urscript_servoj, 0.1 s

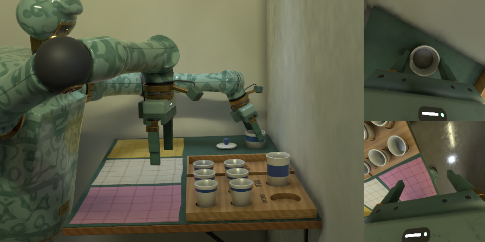R joints 131 32 -101 112 -100 103 -134, 457 -106 167, 0 0 -100, 0 -100 0, 110. L joints 84 69 -67 74 93 -82 54, 615 574 42, 38 18 -91, 43 -90 0, 70. Torso joints 195. Base. Camera 734 -1165 467, -21 96 -21, 98 20 -4
servoj([2.2948, 0.5520, -1.7590, 1.9605, -1.7467, 1.7898, -2.3451]) # right
rq_move(0) # right
servoj([1.4631, 1.2055, -1.1686, 1.2914, 1.6149, -1.4244, 0.9475]) # left
rq_move(92) # left
set_torso([0.195])
set_base([0.000, 0.000, 0.0000])

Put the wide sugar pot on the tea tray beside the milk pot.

servoj([1.4649, 1.2021, -1.1683, 1.2885, 1.6155, -1.4283, 0.9486]) # left
rq_move(111) # left
